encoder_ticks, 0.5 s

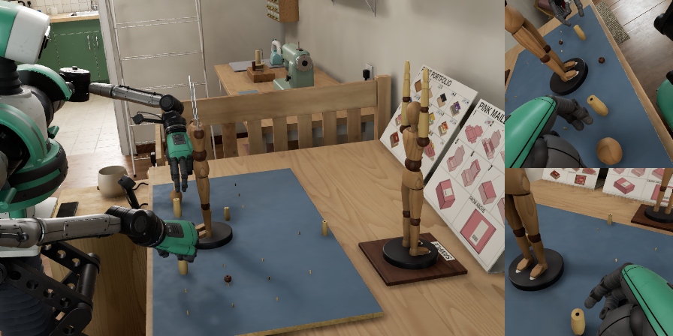R joints 51 93 -73 138 -111 21 -128, 360 -164 80, -10 57 -82, 98 18 0, 21, tips 15 22 124, 16 71 125, 6 43 74, -10 40 66, -21 39 60. L joints 68 83 -74 117 114 -60 -56, 377 243 78, -7 -1 -100, -17 99 0, 75, tips 15 -3 127, 24 -92 125, 6 -93 125, -10 -40 66, -21 -39 60. Torso joints 255. Base. Camera 385 -1270 679, 13 92 -36, 98 -16 -7
2633,3110,1223,3618,782,2287,589,21,15,22,124,16,71,125,6,43,74,-10,40,66,-21,39,60,2819,2989,1208,3374,3350,1364,1406,75,15,-3,127,24,-92,125,6,-93,125,-10,-40,66,-21,-39,60,255,0,0,2048

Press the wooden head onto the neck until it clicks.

2633,3110,1223,3618,782,2287,589,21,15,21,124,15,71,125,6,43,74,-10,40,66,-22,39,60,2792,2984,1191,3387,3325,1405,1408,53,15,-10,124,24,-79,125,6,-80,125,-10,-40,66,-21,-39,60,255,0,0,2048
